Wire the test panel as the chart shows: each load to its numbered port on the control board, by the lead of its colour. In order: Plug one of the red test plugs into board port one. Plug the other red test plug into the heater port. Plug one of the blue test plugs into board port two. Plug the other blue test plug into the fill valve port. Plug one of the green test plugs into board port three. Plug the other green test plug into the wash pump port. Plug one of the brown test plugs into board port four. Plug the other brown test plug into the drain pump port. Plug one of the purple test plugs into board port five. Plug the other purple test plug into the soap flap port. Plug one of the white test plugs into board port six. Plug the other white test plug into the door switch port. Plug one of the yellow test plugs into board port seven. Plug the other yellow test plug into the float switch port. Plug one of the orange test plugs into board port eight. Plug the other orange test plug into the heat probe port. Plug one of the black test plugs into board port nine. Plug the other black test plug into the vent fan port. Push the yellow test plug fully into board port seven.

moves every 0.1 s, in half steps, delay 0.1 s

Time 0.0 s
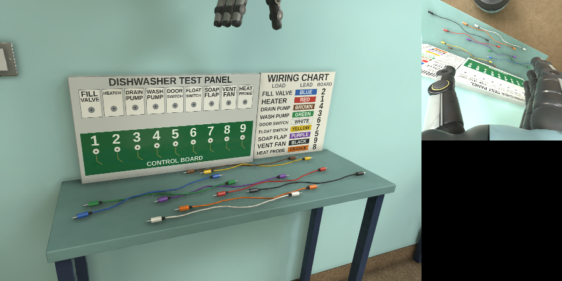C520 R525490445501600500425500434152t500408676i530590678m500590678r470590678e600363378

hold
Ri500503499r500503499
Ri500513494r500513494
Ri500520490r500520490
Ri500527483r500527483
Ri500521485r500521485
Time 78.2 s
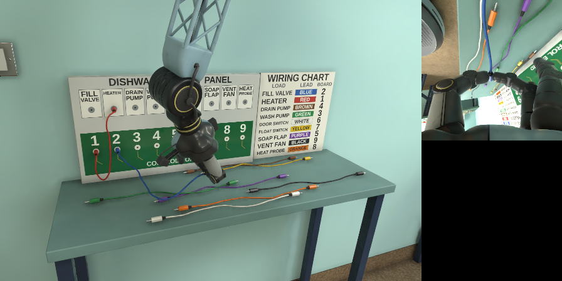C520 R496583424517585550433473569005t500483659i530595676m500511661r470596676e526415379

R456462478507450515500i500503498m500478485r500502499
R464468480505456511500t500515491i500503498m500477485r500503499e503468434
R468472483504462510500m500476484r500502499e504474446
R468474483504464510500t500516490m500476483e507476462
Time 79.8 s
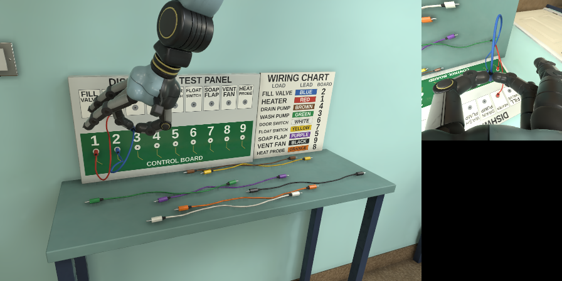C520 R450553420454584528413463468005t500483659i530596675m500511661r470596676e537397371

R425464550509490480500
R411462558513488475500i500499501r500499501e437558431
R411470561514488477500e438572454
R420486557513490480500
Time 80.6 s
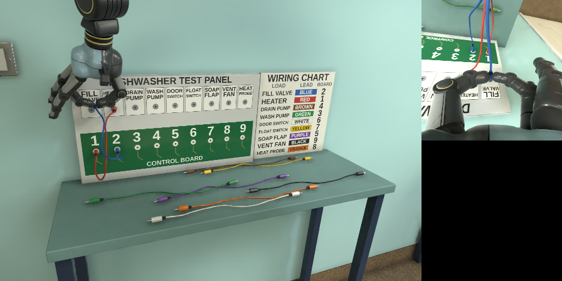C520 R421549441474590534412492454005t500483659i530595676m500511661r470595676e516423360

R491528513
R496518509t500517488i500499500m500474481r500499500
Rt500514491i500497501m500479486r500497501
Rt500510493i500495502m500484490r500496501
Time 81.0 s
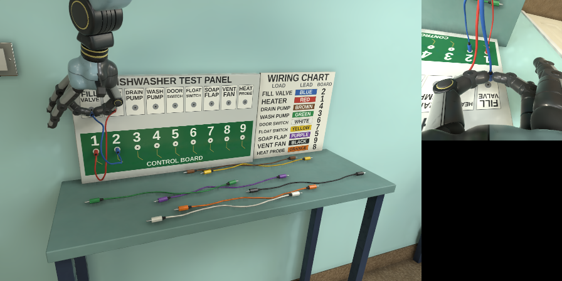C520 R419554444473590535412492453005t500483659i530594677m500511661r470594677e515427362

Rt500509494i500498501m500486491r500498501
Ri500501500r500501500
hold
R499500503
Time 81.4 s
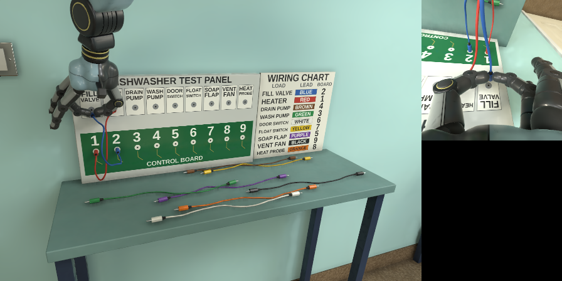C520 R419554444473590535412492453005t500483659i530593677m500511661r470593677e515427362

R500496507503500501500
R499496513i500501499r500501499
R497496514503500501500
R498498515
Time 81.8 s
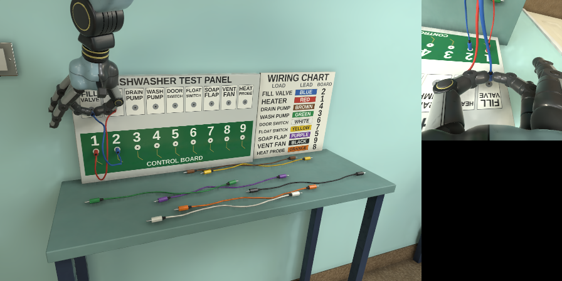C520 R419554446473589536412492453005t500483659i530593677m500511661r470594677e514428362

R497500514
R495502510
R495502508
R495500508
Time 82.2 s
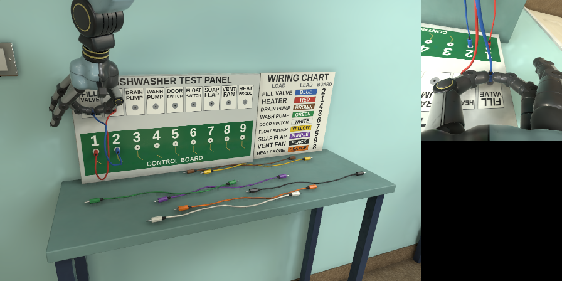C520 R418554448473589536412492453005t500483659i530594676m500511661r470594676e514429364

R495496508t500511493m500483489
R494496509t500513492m500481487
R492496510t500514491m500478485
R489498509t500516490m500476483
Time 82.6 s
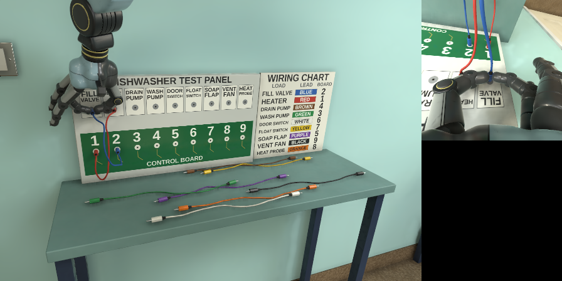C520 R417553449473589536412492453005t500483659i530594676m500511661r470594676e514430364

R492498510t500517489m500474481
R494500509501498502500t500518488m500472479
hold
Rt500518489
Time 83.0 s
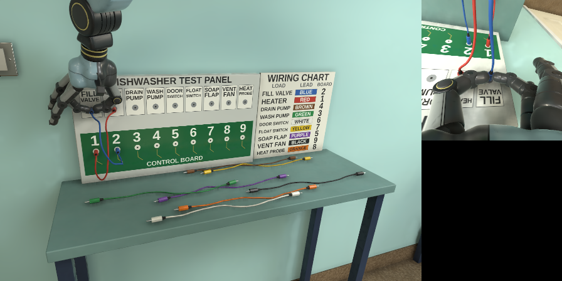C520 R416553450472589537412492453005t500483658i530594676m500511661r470594676e514430365

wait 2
R496500505t500509495m500485491
R497500502t500500499m500499500
R498502497t500499500m500501500
R502504492503498501500t500499500
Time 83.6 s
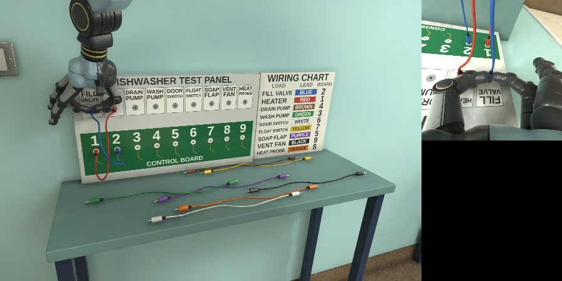C520 R416553449472589537412492453006t500482658i530594676m500512662r470594676e514430365

R507508484504500502500t500499500m500502500
R508510479504500502500t500503499i500530481m500494497r500530481
R506510480504500502500t500508496i500525485m500486492r500525485
R503508489504498502500t500513493i500511493m500480487r500511494
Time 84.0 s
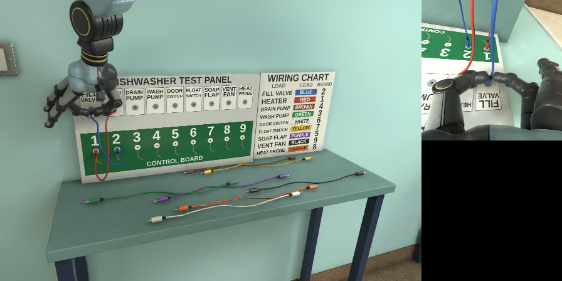C520 R417555446470587539412492452000t500484657i530615664m500507659r470616664e513429360

R502506496t500513492i500492505m500481487r500492505
R499502498t500514492i500492505m500481487r500492506
R500500500t500515491i500492505m500478485r500492505
R499498503t500514492i500493504m500479486r500492505
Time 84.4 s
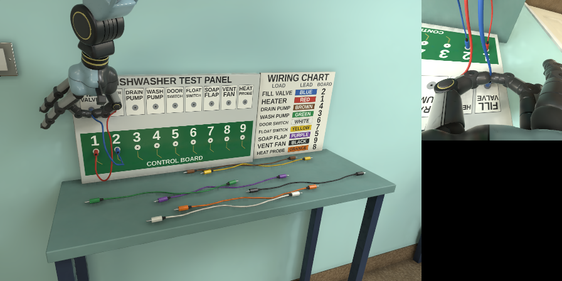C520 R417556446470587539413492452000t500486657i530608669m500506659r470609669e513429360

R500498507t500512493i500493504m500482488r500492504
R499496510t500510495i500494504m500485491r500493504
R498496515t500508497i500495503m500489494
R496494519t500505498i500500501m500492496r500501500
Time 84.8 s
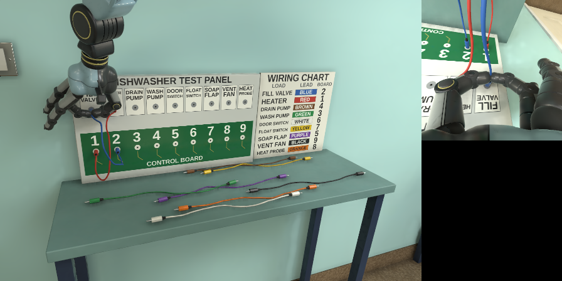C520 R417556446470587539413492452000t500486657i530600673m500506659r470600674e513430361

R496494524t500503499i500506497m500496498r500506496
R495494527i500510494r500510494
R499496524i500511493r500511493
Ri500509494r500509494
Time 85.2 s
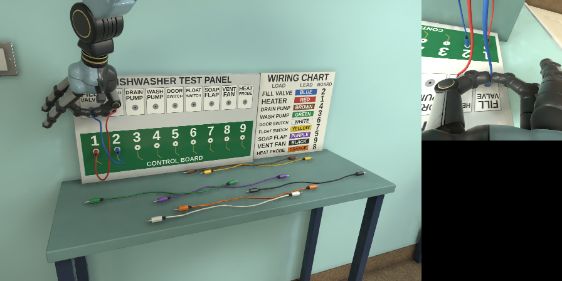C520 R417555447470587539413492452000t500486658i530607670m500508659r470607670e513430362

Ri500506496r500506496
hold
Rt500504498m500492497r500501499
R499500510
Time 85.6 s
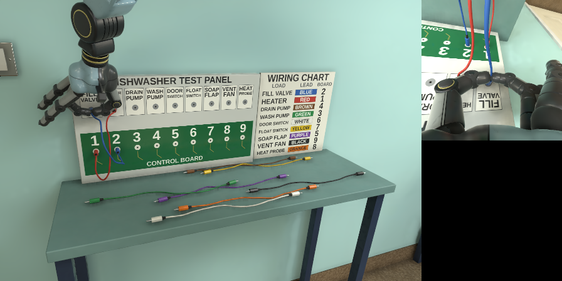C520 R417555448470587539413492452000t500486658i530615665m500508659r470615665e513430362

R499502503t500505497i500499501m500491496r500499501
R502502499
R502502499t500506497i500498501m500490496r500498501
R503500501t500502498i500501499m500496497r500501499
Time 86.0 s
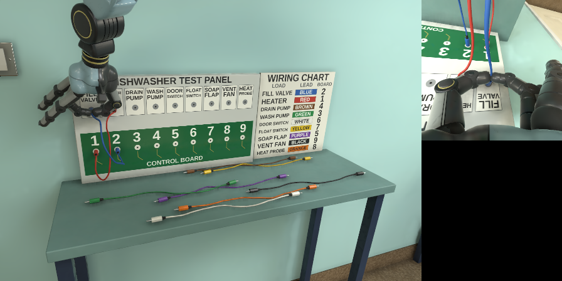C520 R417555447470587540413492452000t500486658i530614666m500508659r470614666e513430361

R502500499t500495500i500507494m500506500r500507494
R501500497t500491500i500511491m500513500r500511491
Rt500490500m500514501r500509493
Rt500493500
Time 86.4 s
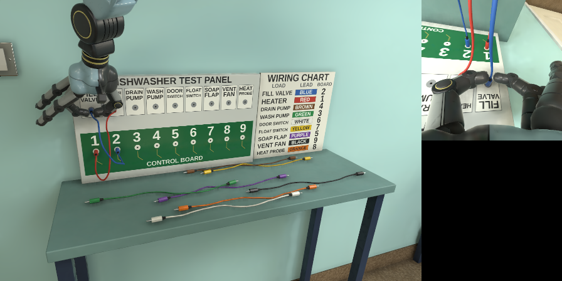C520 R417555447470587539413492452016t500479658i530623658m500518659r470623658e513429361

Rm500504500
R502498503
Rm500499500
R504496500t500499501
R506492494
